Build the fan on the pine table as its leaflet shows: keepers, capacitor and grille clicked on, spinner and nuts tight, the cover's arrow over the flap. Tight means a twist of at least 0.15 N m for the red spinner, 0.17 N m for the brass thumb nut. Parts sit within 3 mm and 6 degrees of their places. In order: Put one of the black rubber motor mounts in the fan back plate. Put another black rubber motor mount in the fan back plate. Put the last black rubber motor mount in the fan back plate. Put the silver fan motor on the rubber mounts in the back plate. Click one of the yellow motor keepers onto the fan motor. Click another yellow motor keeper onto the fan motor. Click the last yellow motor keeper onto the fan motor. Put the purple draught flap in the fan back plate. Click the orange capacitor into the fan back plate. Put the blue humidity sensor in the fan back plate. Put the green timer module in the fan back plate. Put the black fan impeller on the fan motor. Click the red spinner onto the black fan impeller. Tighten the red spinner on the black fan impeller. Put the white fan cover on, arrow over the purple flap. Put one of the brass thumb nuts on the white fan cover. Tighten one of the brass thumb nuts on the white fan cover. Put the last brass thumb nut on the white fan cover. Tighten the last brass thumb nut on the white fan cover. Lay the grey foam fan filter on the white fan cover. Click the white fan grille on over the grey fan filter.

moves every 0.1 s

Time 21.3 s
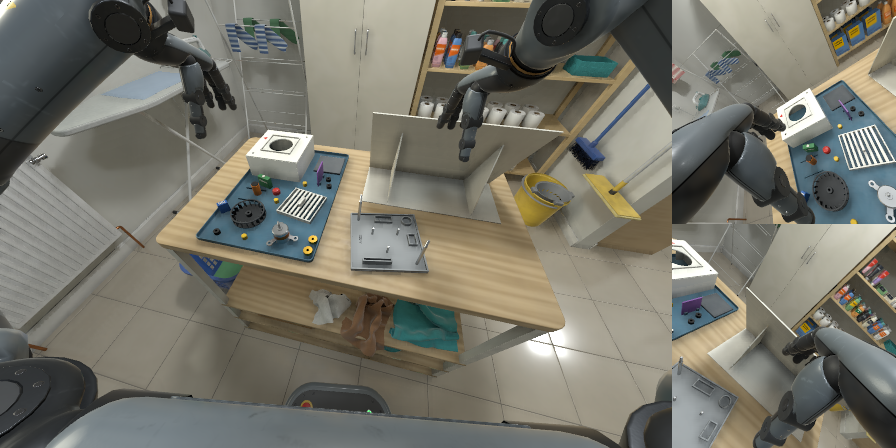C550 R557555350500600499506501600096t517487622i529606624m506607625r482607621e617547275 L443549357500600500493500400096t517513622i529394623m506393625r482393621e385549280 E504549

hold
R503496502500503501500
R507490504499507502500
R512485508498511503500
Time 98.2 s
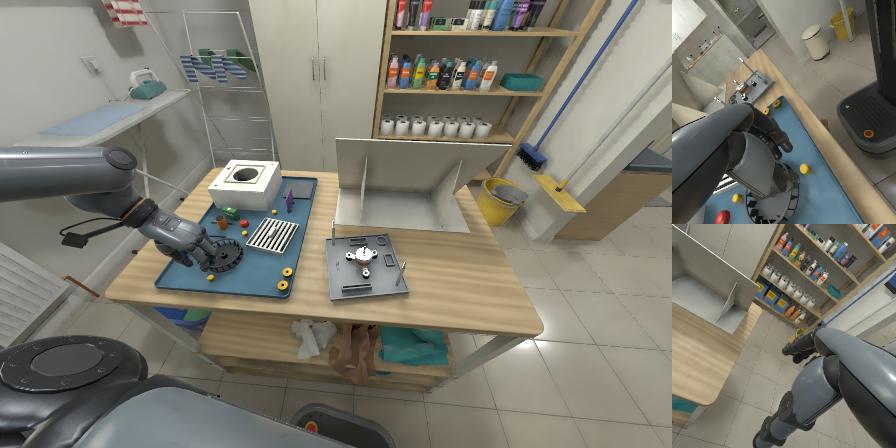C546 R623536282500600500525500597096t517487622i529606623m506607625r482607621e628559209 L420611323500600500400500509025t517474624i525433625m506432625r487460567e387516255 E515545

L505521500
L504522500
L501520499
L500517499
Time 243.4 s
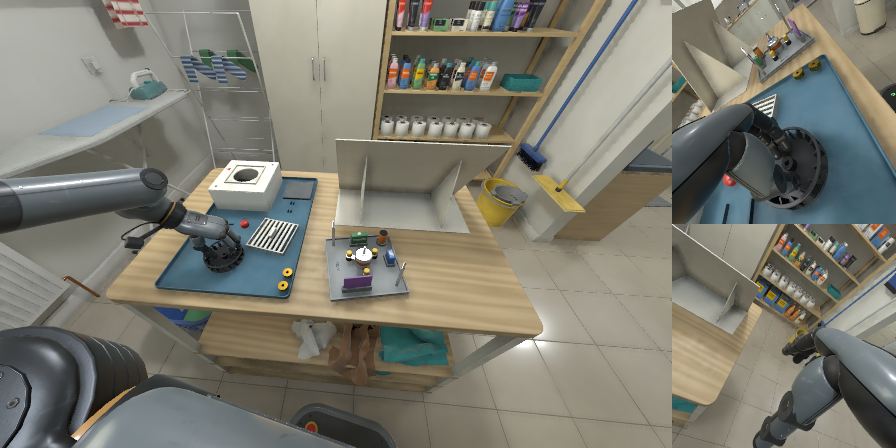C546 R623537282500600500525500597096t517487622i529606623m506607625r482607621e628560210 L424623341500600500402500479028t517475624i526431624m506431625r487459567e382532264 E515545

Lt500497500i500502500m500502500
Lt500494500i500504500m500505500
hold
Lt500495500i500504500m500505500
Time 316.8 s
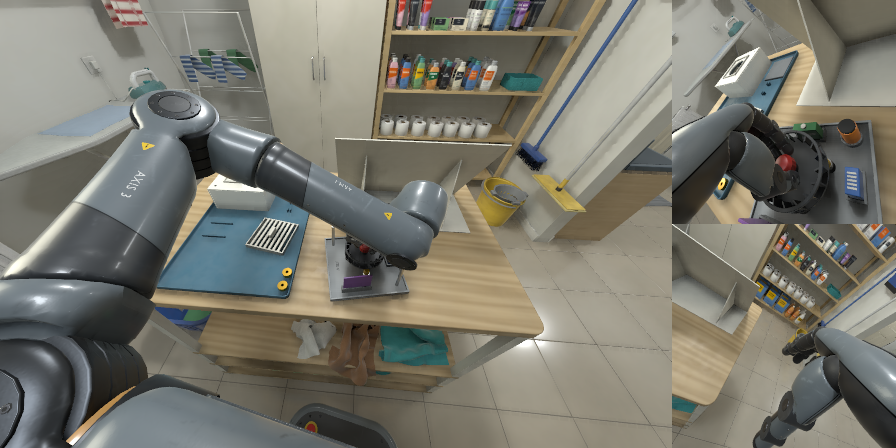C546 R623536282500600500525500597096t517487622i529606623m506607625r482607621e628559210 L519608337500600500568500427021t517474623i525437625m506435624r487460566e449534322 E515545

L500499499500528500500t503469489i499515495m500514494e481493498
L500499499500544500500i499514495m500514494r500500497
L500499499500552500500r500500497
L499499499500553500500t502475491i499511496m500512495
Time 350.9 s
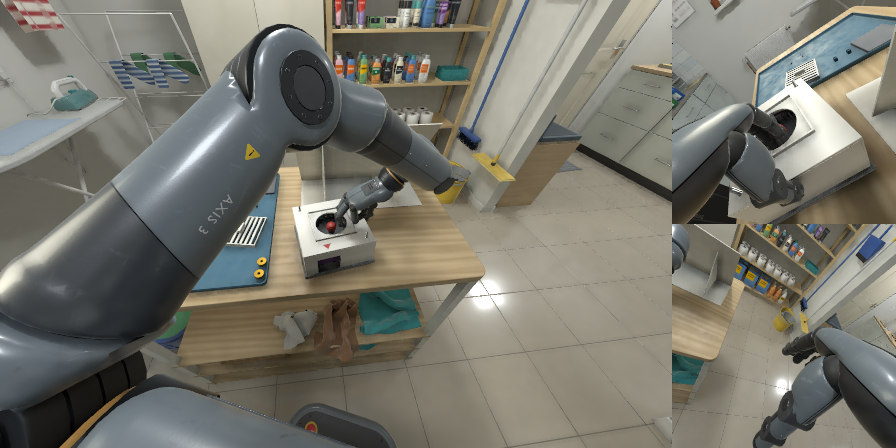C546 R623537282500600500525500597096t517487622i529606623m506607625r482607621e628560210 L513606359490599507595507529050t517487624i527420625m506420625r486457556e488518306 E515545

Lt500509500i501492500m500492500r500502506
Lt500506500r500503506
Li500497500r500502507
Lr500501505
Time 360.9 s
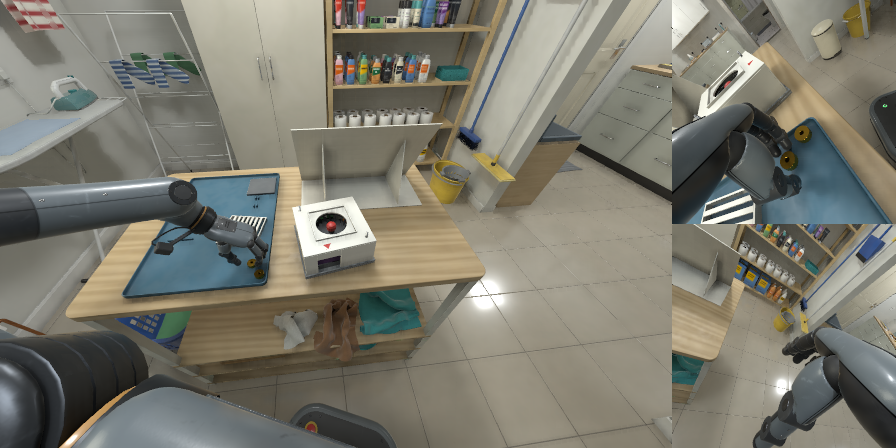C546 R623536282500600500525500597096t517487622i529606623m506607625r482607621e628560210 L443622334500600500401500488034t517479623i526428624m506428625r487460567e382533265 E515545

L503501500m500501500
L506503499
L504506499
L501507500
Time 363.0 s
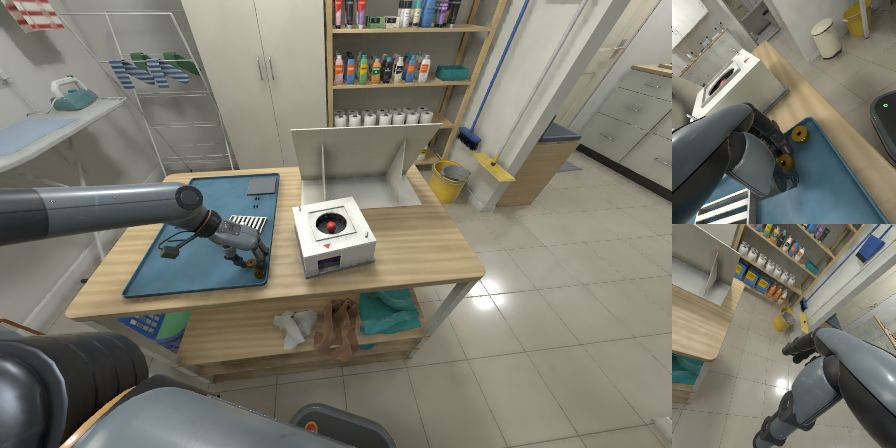C546 R623536282500600500525500597096t517487622i529606623m506607625r482607621e628560210 L445624334500600500401500488017t517472623i525439624m506438624r487460564e382532267 E515545

Lt501488497i500505499m500507498r500500497
Lt501487496i500506498m500508497r500500497
Lt501486496i499507498m500509497r500500497
Lr500500497
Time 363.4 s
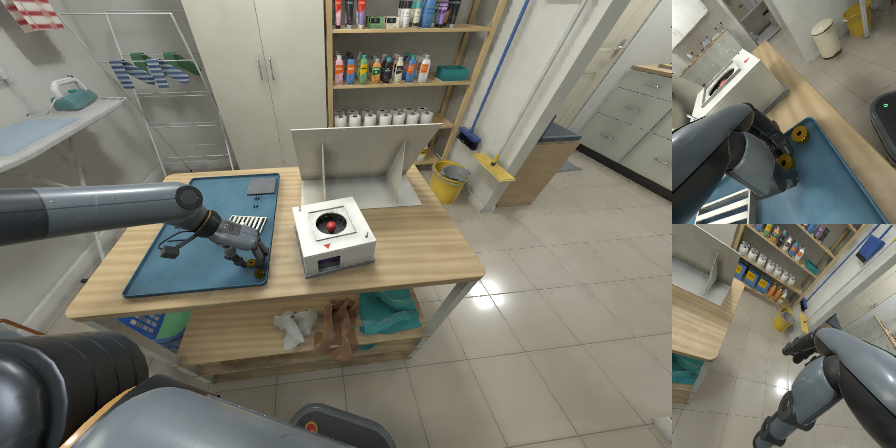C546 R623536282500600500525500597096t517487622i529606623m506607625r482607621e628560210 L445624334500600500401500488016t517471623i525439624m506438625r487460561e382532267 E515545

hold
Lr500499497
L500501500
hold
Lm500509496r500499499
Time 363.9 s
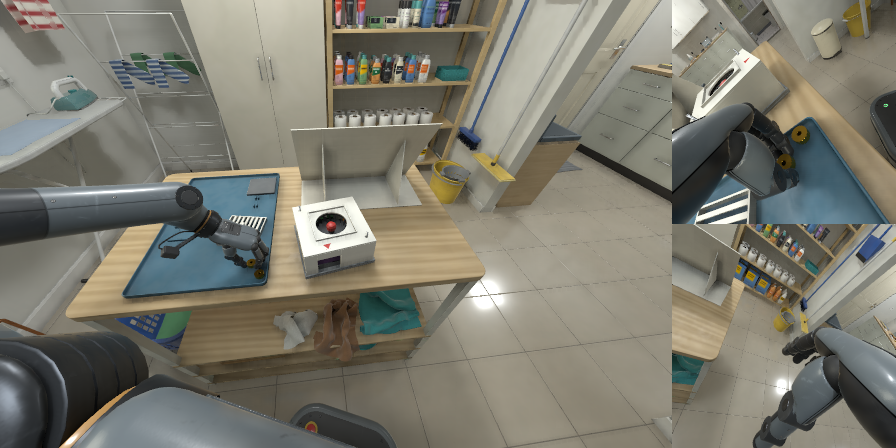C546 R623536282500600500525500597096t517487622i529606623m506607625r482607621e628560210 L445624334500600500401500488016t517471623i525439624m506438625r487459557e382532267 E515545

Lt501484496i499508498m500510496
Lt500486496i500507498m500509496r500498499
L500495500
L500486500t501483495m500509496
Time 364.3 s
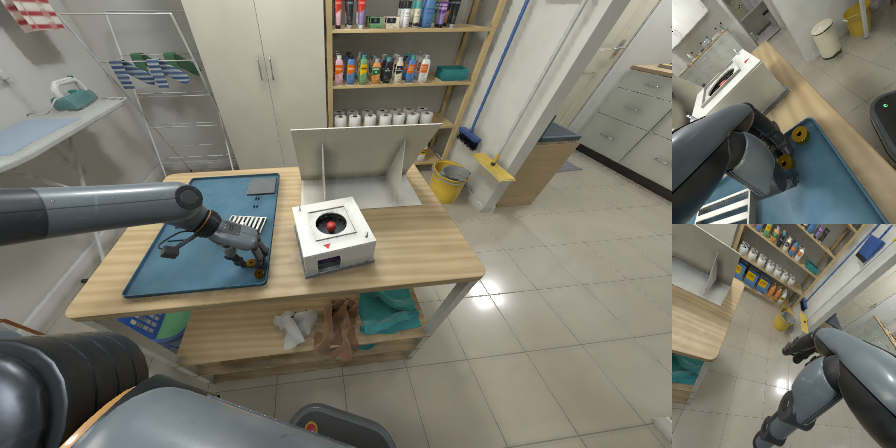C546 R623537282500600500525500597096t517487622i529606623m506607625r482607621e628560210 L445624334500600500401500488016t517472623i525440625m506439625r486457556e382532266 E515545

L503477500t501485496i500506498e498499490
L507470501
L516468502500499500500
L529468504500498500500
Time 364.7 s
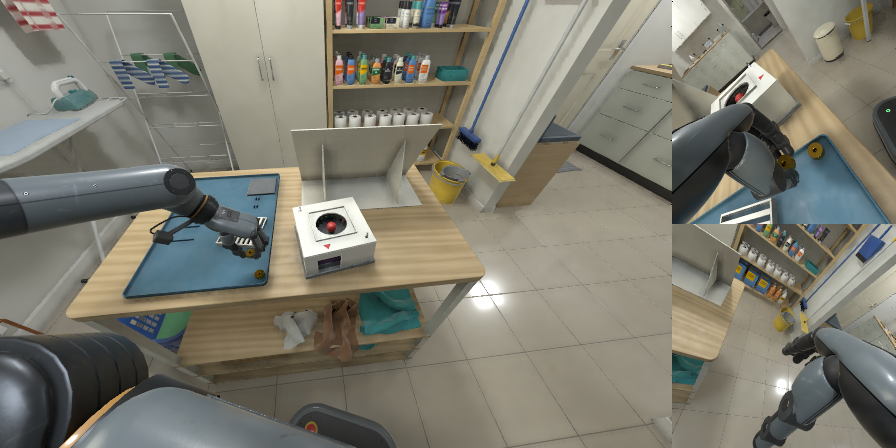C546 R623537282500600500525500597096t517487622i529606623m506607625r482607621e628560210 L448612334500600500401500487016t517472623i525440624m506439625r486457556e381532263 E515545

L539472504500497500500
L544476505500497500500
L546480506500497500500
L547483505500497499500
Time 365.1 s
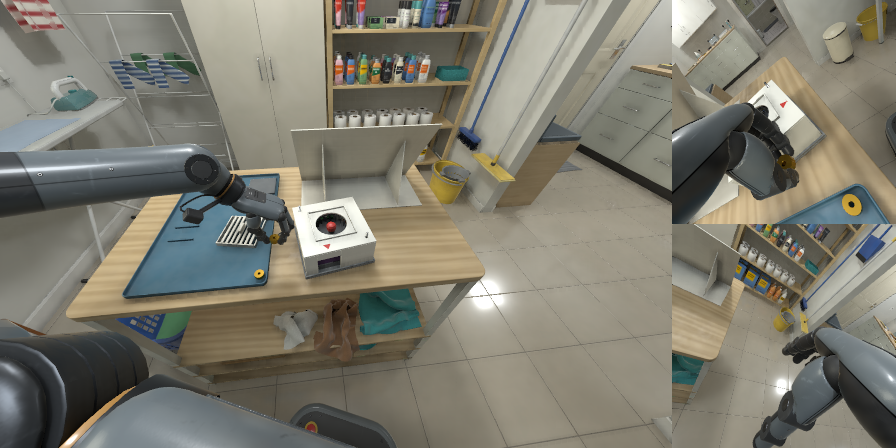C546 R623537282500600500525500597096t517487622i529606623m506607625r482607621e628560210 L467601337499600500402499482016t517472623i525440624m506439625r486457556e385528272 E515545

L548485505500497499500
L549486506500497499500t501482495i499507498m500510496
L549487506501497499500t501480494i499508497m500511495
L549488506501497499500i499509497m500512495e529484532
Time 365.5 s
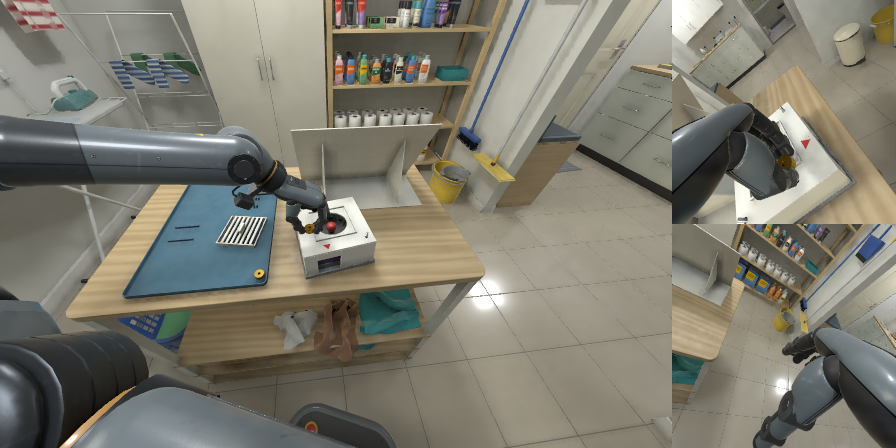C546 R623537282500600500525500597096t517487622i529606623m506607625r482607621e628560210 L488595339500600500402500478016t517471623i525440625m506439625r486457556e393523287 E515545

L549490506500497499500
L549491506500497500500t502480494
L547495505501497500500
L544499506501497499500
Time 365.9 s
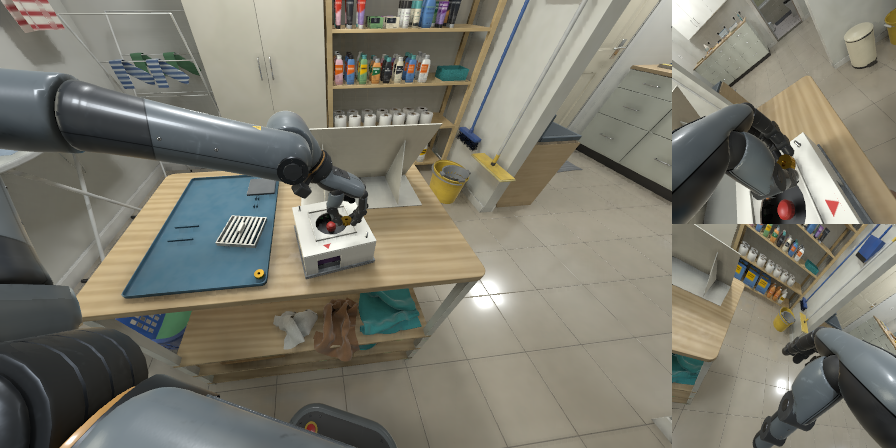C546 R623537282500600500525500597096t517487622i529606623m506607625r482607621e628560210 L509591341499600500403499474015t517471623i525440624m506439625r486457556e408516300 E515545

L534505505500497499500e530493518
L521511503
L509511502501499499500
L502506501
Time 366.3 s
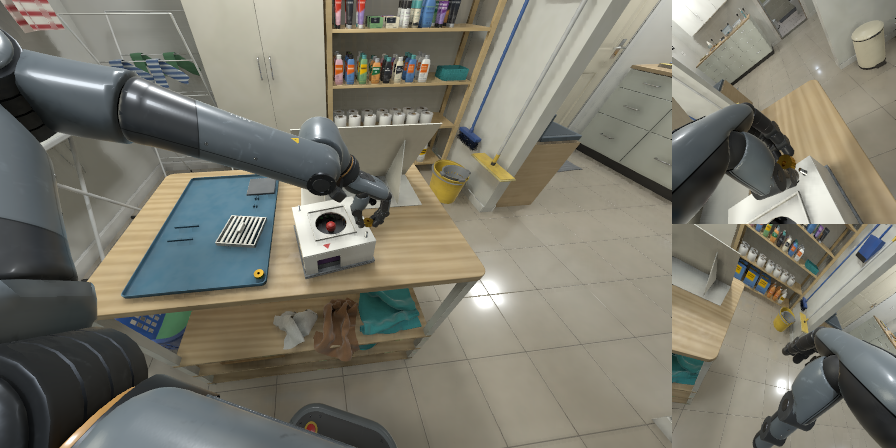C546 R623536282500600500525500597096t517487622i529606623m506607625r482607621e628559210 L520594343499600499404499471015t517471623i525440624m506439625r486457556e418515306 E515545

Lt501483495i500507498m500510495
Lt501486496i500505498m500509496
hold
hold
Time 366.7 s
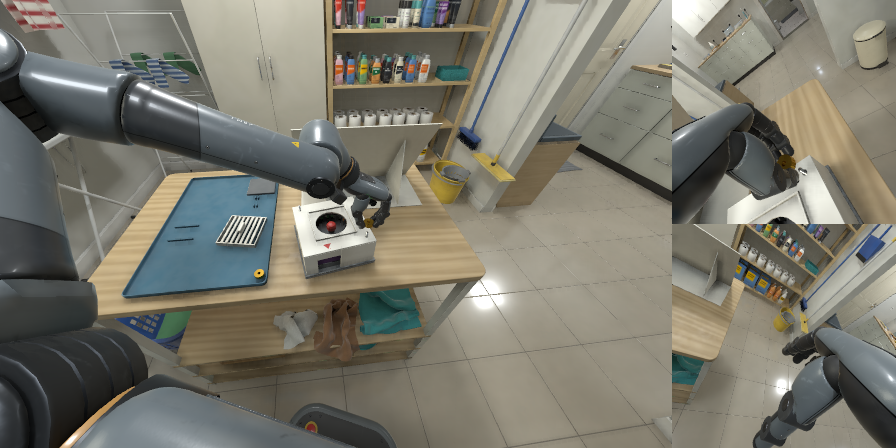C546 R623536282500600500525500597096t517487622i529606623m506607625r482607621e628559210 L520595343500600500404500471016t517472623i525439624m506439625r486457556e418515306 E515545

hold
L499500501
hold
hold
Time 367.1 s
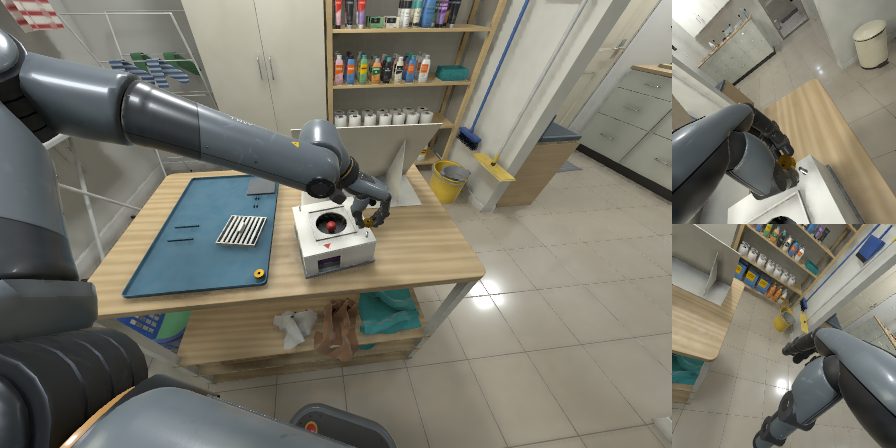C546 R623536282500600500525500597096t517487622i529606623m506607625r482607621e628559210 L520595343500600500404500471016t517472623i525439624m506439625r486457556e418515306 E515545

L500499500
hold
L499500500
L499505497502499500500
L500509494504500500500
L501508494504500500500
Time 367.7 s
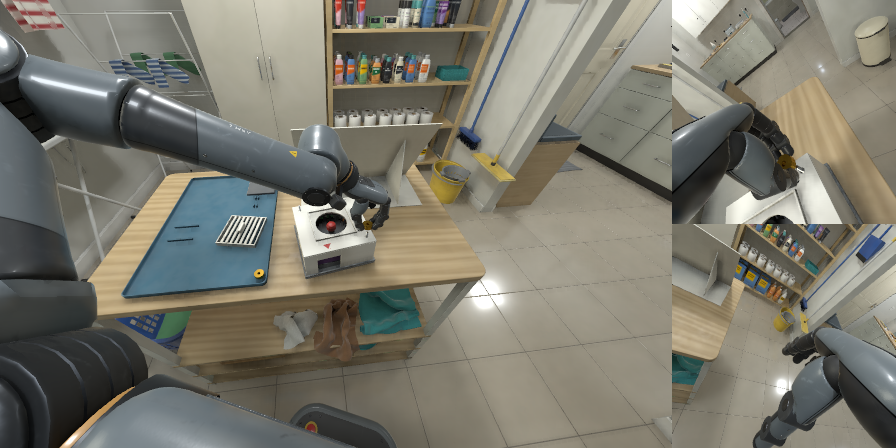C546 R623536282500600500525500597096t517487622i529606623m506607625r482607621e628559210 L520597342500600503404501471016t517472623i525439624m506439625r486457556e418515306 E515545

L500507496
L500507499
L500506500
hold
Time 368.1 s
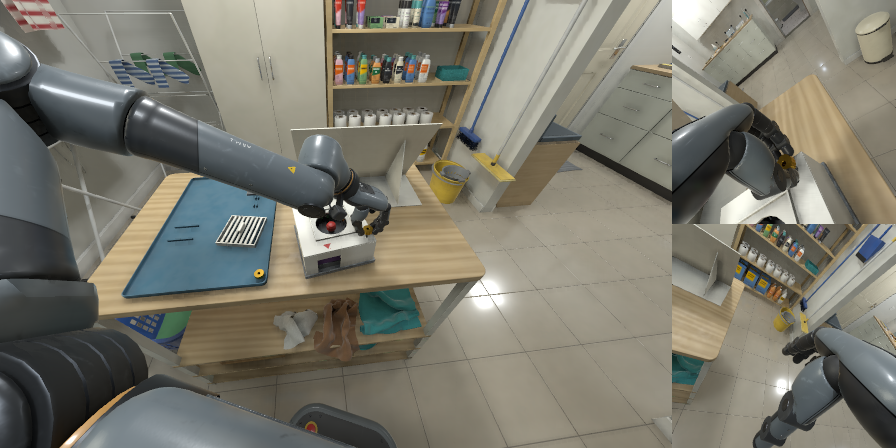C546 R623536282500600500525500597096t517487622i529606623m506607625r482607621e628559210 L520600341500600505404501471016t517472623i525439624m506439625r486457556e418516307 E515545

hold
hold
L500502500499500500500
L500505501498500500500e505498502
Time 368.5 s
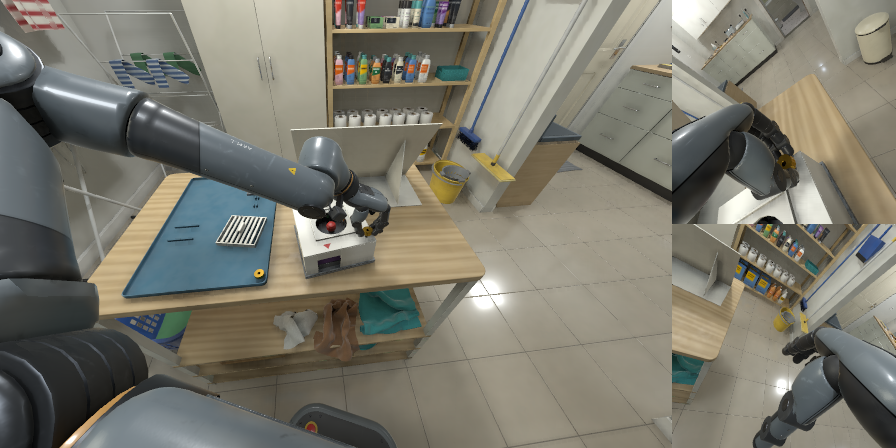C546 R623536282500600500525500597096t517487622i529606623m506607625r482607621e628559210 L520601341500600504404501471016t517472623i525439624m506439625r486457556e418516307 E515545

L500506501497500500500
L500504501497500500500
L500502500
L500502500499500500500t500483495m500510495
